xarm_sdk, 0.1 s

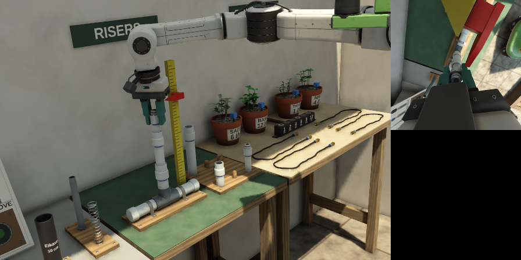R 961 151 288, 4 -13 -99, -96 -27 0, 29. Base. Camera 276 982 619, 52 -79 -33, -85 -53 -8
arm.set_servo_cartesian([961.2, 150.9, 288.2, -179.7, -7.7, -74.4])
arm.set_gripper_position(260)
base.move(0.0, 0.0, 0.0)

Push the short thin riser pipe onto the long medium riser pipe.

arm.set_servo_cartesian([960.7, 150.7, 272.5, -179.7, -7.6, -74.3])
arm.set_gripper_position(1)
